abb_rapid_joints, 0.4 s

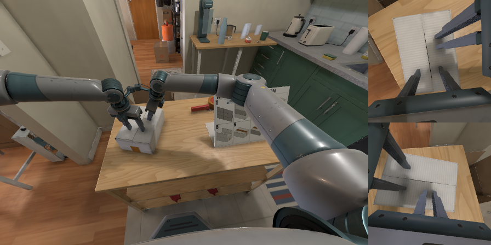R joints 82 12 -89 86 77 -66 1, 665 109 121, 18 34 -92, 95 -29 7, 18. L joints 101 38 -115 112 84 -65 -123, 592 179 118, 14 -4 -99, -30 -96 0, 61. Torso joints 740. Base. Head -8 48. Camera 132 -10 643, 66 -9 -75, -14 -99 0
T_ROB_R: MoveAbsJ [81.8,11.7,-89.1,85.6,77.2,-66.3,1.3], vmax, fine, tool0;
T_ROB_R: g_MoveTo 18.1;
T_ROB_L: MoveAbsJ [100.9,37.9,-114.8,111.6,84.1,-65.4,-122.9], vmax, fine, tool0;
T_ROB_L: g_MoveTo 61.5;
Set_torso [739.7];
Set_base [0.0,0.0,0.0];
Set_head [-8.1,48.0];

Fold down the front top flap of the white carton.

T_ROB_R: MoveAbsJ [89.1,15.6,-91.6,85.3,83.3,-75.9,-6.7], vmax, fine, tool0;
T_ROB_R: g_MoveTo 98.1;
T_ROB_L: MoveAbsJ [100.7,37.9,-115.3,111.4,84.0,-64.9,-122.9], vmax, fine, tool0;
T_ROB_L: g_MoveTo 61.6;
Set_torso [738.4];
Set_head [-7.9,48.0];
